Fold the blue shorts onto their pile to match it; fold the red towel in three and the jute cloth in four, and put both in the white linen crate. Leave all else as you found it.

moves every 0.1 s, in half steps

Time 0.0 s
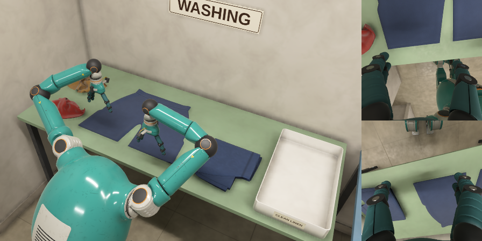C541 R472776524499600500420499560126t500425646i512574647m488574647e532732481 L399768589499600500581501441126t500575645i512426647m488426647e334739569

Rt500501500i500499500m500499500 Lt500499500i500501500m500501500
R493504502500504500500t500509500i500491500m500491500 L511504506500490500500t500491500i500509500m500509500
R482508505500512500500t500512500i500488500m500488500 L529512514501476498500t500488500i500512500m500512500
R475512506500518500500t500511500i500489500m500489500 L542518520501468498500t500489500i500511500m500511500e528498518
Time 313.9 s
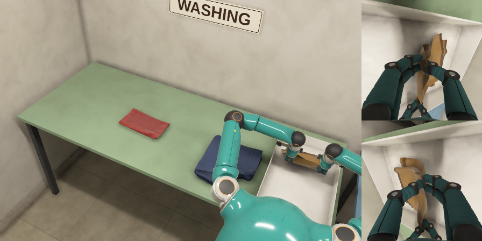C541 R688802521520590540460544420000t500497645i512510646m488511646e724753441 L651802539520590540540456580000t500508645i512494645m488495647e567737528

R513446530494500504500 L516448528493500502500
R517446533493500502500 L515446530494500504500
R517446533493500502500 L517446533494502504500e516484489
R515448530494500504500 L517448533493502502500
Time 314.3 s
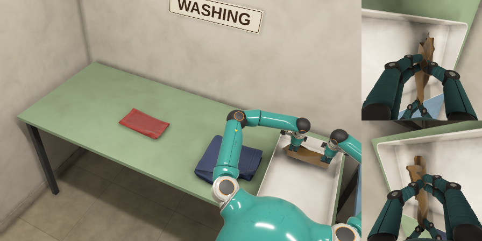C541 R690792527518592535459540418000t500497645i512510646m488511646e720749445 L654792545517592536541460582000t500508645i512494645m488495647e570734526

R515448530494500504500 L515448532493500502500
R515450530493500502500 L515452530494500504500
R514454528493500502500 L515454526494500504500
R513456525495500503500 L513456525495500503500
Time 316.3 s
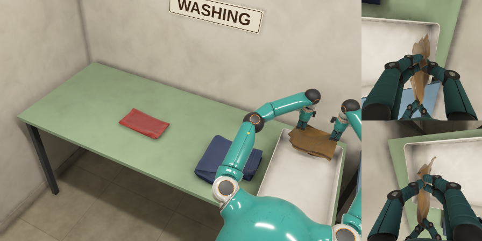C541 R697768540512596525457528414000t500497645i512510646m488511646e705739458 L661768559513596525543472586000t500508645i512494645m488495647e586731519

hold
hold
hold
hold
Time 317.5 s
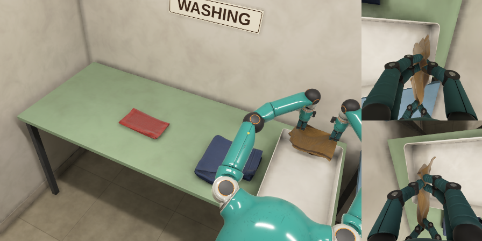C541 R697768540512596525457528414000t500497645i512510646m488511646e705739458 L661768559513596525543472586000t500508645i512494645m488495647e586731519

hold
hold
hold
hold
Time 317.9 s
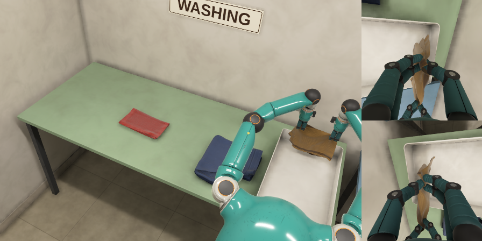C541 R697768540512596525457528414000t500497645i512510646m488511646e705739458 L661768559513596525543472586000t500508645i512494645m488495647e586731519

hold
hold
hold
hold
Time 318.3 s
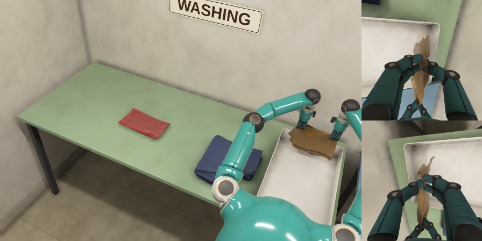C541 R697768540512596525457528414000t500497645i512510646m488511646e705739458 L661768559513596525543472586000t500508645i512494645m488495647e586731519

hold
R496502492510500495500 L499500497495500503500
R492504485521500488500 L497502495492500504500
R492506479528500486500 L499502491492500504500
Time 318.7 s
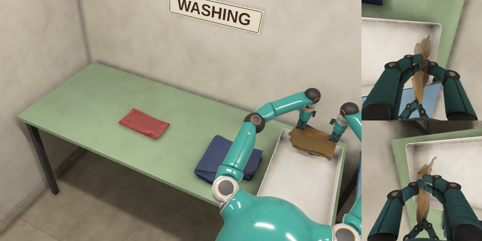C541 R696768539516593532459536416000t500497645i512510646m488511646e709739454 L660768558511597522543475587000t500508645i512494645m488495647e587732518

R490506480527500488500 L497502491492500504500
R489506482525500487500 L496502494492500506500
R489506482525500487500 L496502494492500506500
R492506480527500488500 L496502492492500504500
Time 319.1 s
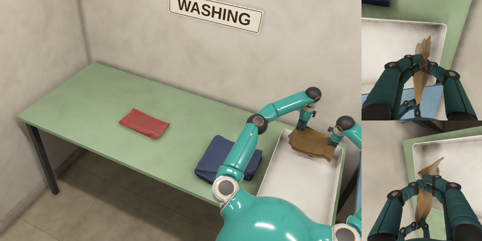C541 R694769535525583550463556426000t500497645i512510646m488511646e718741445 L659768556508598516544482588000t500508645i512494645m488495647e590733517

R492508480527500488500 L498500493492500504500
R491508482525500487500 L497500495492500504500
R491506482526500485500e518504472 L497502495492500504500
R491508482526500485500e514504477 L496502494490500505500
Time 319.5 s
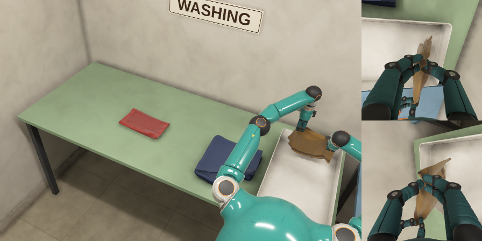C541 R693770532533567566470574440000t500497645i512510646m488511646e723743438 L659768555505599510544489589000t500508645i512494645m488495647e593734516

R491508482527500488500e513508479 L496502494490500505500
R493508483527500488500 L496502492492500504500
R492506485525500487500 L496504492494500504500
R495502490515500492500
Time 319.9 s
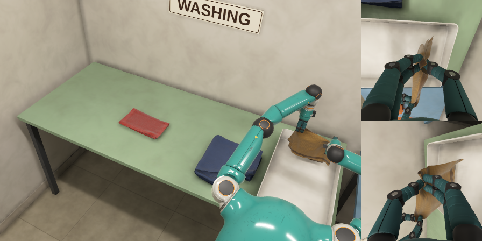C541 R691771528539549578478587456000t500497645i512510646m488511646e725745434 L658769553502600504545496589000t500508645i512494645m488495647e597735514

L500500500497500501500
hold
L500500500
hold
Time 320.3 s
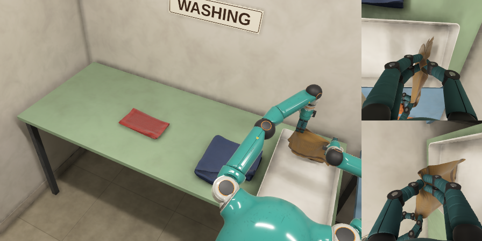C541 R691771528539547579479588458000t500497645i512510646m488511646e726746434 L658769553502600503545497589000t500508645i512494645m488495647e598735513

R498500499
hold
hold
hold
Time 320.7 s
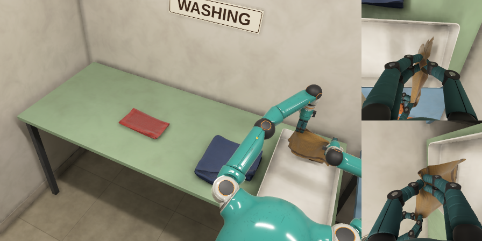C541 R691771528539547579479588458000t500497645i512510646m488511646e726746434 L658769553502600503545497589000t500508645i512494645m488495647e598735513

hold
hold
hold
hold
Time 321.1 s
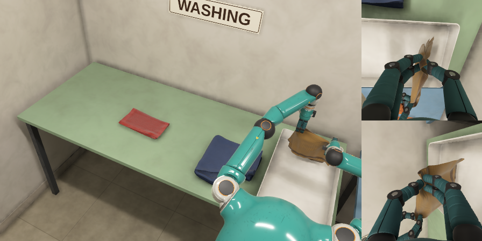C541 R691771528539547579479588458000t500497645i512510646m488511646e726746434 L658769553502600503545497589000t500508645i512494645m488495647e598735513

hold
hold
hold
hold
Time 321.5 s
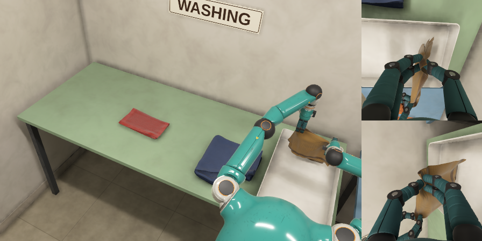C541 R691771528539547579479588458000t500497645i512510646m488511646e726746434 L658769553502600503545497589000t500508645i512494645m488495647e598735513

hold
hold
hold
hold
R508500526 L507500523510500495500
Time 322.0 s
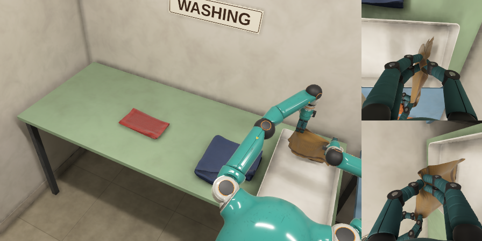C541 R691771528539547579479588458000t500497645i512510646m488511646e726746434 L658769553502600503545497589000t500508645i512494645m488495647e598735513

R517500552 L515502545520500490500
R519504557 L515504551525500487500
R517504550 L513504544525500487500
R515504543 L511504537525500487500
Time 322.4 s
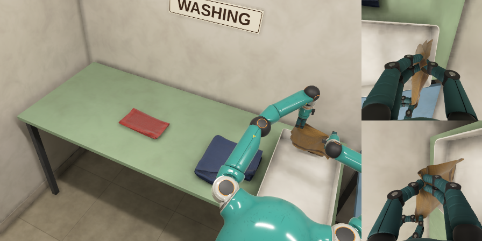C541 R695772540539548579479588457000t500497645i512510646m488511646e724748439 L661770564511597522543476587000t500508645i512494645m488495647e594735516

R512506535 L511506531525500487500
R508508526 L508506521523500489500
R507510517 L506508515520500490500
R505518510 L503516509513500492500
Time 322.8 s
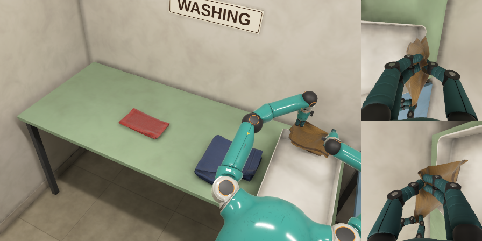C541 R697774545539547579479588458000t500497645i512510646m488511646e722749442 L663771569518591537541458581000t500508645i512494645m488495647e585734520

R504526508 L503526505
R501530503 L501530503498500499500
R499530497 L499528497
R496528488 L496524488497500501500
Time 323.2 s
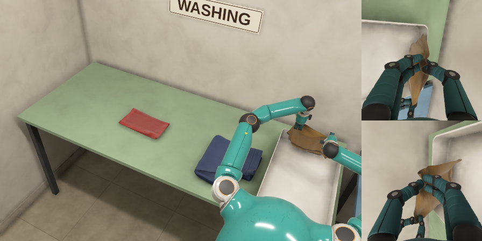C541 R697781545539547579479588458000t500497645i512510646m488511646e723752443 L663778569519591537541458581000t500508645i512494645m488495647e583736522

R492524480 L490520480497500503500
R489520477 L489518477495500503500
R489520477e502496494 L487518477
R489522477496500501500e502496494 L487520475497500501500e480492504
